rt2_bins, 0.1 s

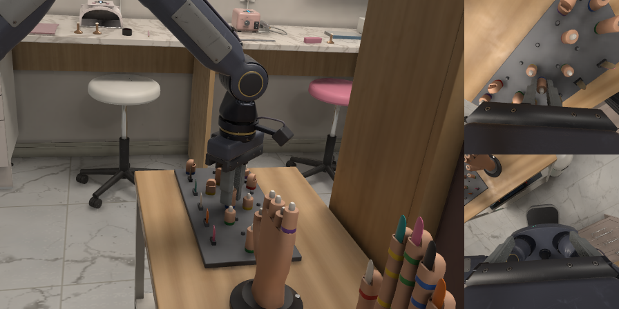R 287 -2 443, 0 0 -100, 0 -100 0, 110. L 443 498 35, 0 0 -100, -44 -90 0, 18. Camera 552 -333 493, -12 90 -41, 98 18 9

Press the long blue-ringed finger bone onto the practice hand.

0 128 128 128 128 128 128 0 128 128 128 128 128 128 255
